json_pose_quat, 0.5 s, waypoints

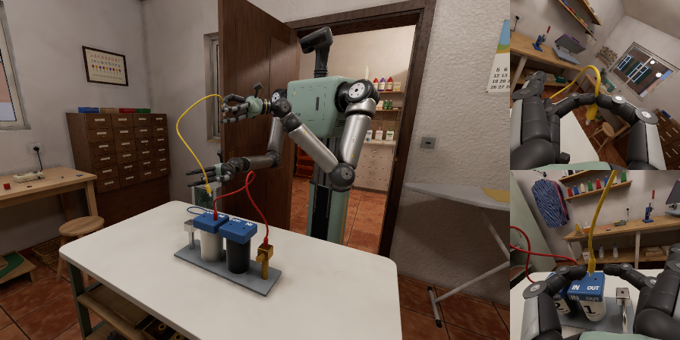R 670 12 273, 83 56 -2, 56 -82 -11, 22, tips 0 -21 129, 23 102 129, 0 19 130, -23 100 131. L 598 -14 549, 92 -39 5, -36 -76 55, 0, tips 0 10 130, 23 -78 145, 0 -6 132, -23 -78 145. Base. Camera 1045 752 521, -60 -76 -25, -79 62 2
{"right": {"position": [0.670, 0.012, 0.273], "rotation": [0.242, -0.692, -0.172, -0.658], "gripper": 0.022, "thumb": [0.000, -0.021, 0.129], "index": [0.023, 0.102, 0.129], "middle": [0.000, 0.019, 0.130], "ring": [-0.023, 0.100, 0.131]}, "left": {"position": [0.598, -0.014, 0.549], "rotation": [0.343, 0.686, 0.061, 0.638], "gripper": 0.000, "thumb": [0.000, 0.010, 0.130], "index": [0.023, -0.078, 0.145], "middle": [0.000, -0.006, 0.132], "ring": [-0.023, -0.078, 0.145]}, "base": [0.000, 0.000, 0.000]}

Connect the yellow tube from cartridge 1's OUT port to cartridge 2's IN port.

{"right": {"position": [0.702, 0.037, 0.270], "rotation": [0.244, -0.692, -0.171, -0.658], "gripper": 0.025, "thumb": [0.000, -0.022, 0.129], "index": [0.023, 0.103, 0.129], "middle": [0.000, 0.020, 0.131], "ring": [-0.023, 0.104, 0.128]}, "left": {"position": [0.598, -0.013, 0.549], "rotation": [0.343, 0.686, 0.060, 0.639], "thumb": [0.000, -0.004, 0.120], "index": [0.023, -0.078, 0.146], "middle": [0.000, 0.016, 0.115], "ring": [-0.023, -0.077, 0.146]}}
